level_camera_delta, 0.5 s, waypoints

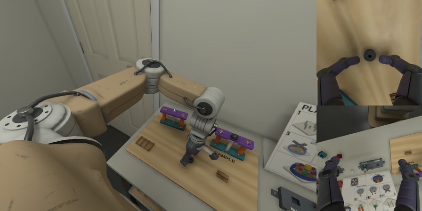R 387 241 -50, 0 100 0, -67 0 75, 126, tips 0 -74 146, 0 74 147. L 141 522 281, 0 100 0, -76 0 -65, 37, tips 0 27 130, 0 -26 130. Base. Head 48 39. Camera 549, 0 63 78, 100 0 0

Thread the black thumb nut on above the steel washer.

R500500500500500500500 L500510498500536500499t500500500i500500500 B500500500 E498500
